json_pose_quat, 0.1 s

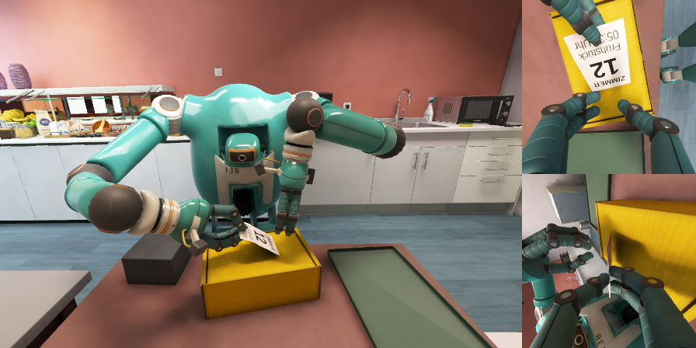R 449 -48 947, -37 80 -48, 2 -51 -86, 0, tips 0 -6 146, 12 7 146, -12 7 147. L 447 51 947, 3 -18 -98, -96 26 -7, 24, tips 0 21 146, 12 -20 147, -12 -20 146. Base. Camera 889 -68 1212, -94 15 -31, 17 99 -3
{"right": {"position": [0.449, -0.048, 0.947], "rotation": [0.486, -0.854, -0.102, 0.157], "gripper": 0.000, "thumb": [0.000, -0.006, 0.146], "index": [0.012, 0.007, 0.146], "middle": [-0.012, 0.007, 0.147]}, "left": {"position": [0.447, 0.051, 0.947], "rotation": [0.044, 0.603, -0.792, 0.081], "gripper": 0.024, "thumb": [0.000, 0.021, 0.146], "index": [0.012, -0.020, 0.147], "middle": [-0.012, -0.020, 0.146]}, "base": [0.000, 0.000, 0.000]}

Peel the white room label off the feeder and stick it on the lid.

{"right": {"position": [0.451, -0.047, 0.935], "rotation": [0.486, -0.854, -0.101, 0.157], "thumb": [0.000, 0.000, 0.143], "index": [0.012, -0.001, 0.143], "middle": [-0.012, 0.000, 0.143]}, "left": {"position": [0.446, 0.030, 0.926], "index": [0.012, -0.021, 0.147]}}
